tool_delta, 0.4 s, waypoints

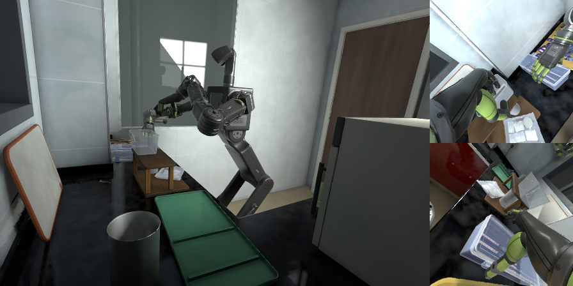R -372 338 1244, -9 97 -21, 38 -16 -91, 96, tips 15 -24 116, 21 119 115, 4 121 115, -12 118 115, -28 116 94. L -243 140 1080, -14 99 4, 98 14 14, 19, tips 17 -23 107, 17 -70 107, 6 -43 74, -10 -40 66, -22 -39 59. Base. Camera 1214, 2 23 97, 100 -7 0

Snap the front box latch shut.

R501499508t500504501i500496503m500497502r500497502l500496503 L500500500500500500501t500500500i500500500m500500500r500500499l500500499 B500500500
